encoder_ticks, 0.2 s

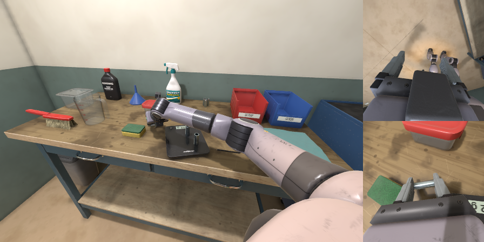R joints 76 27 -71 62 -141 60 50, 723 -260 937, 73 -12 -67, -18 -98 -2, 50. L joints 117 53 -102 80 -76 102 -153, 484 369 1061, 0 0 -100, 0 -100 0, 94. Torso joints 341. Camera 135 -48 1290, 74 -46 -49, -53 -85 0
2911,2356,1240,2748,444,2728,2622,50,3376,2654,888,2959,1184,3211,303,94,341

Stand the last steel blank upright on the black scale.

2903,2358,1226,2856,361,2878,2797,40,3376,2654,888,2959,1184,3210,303,94,341
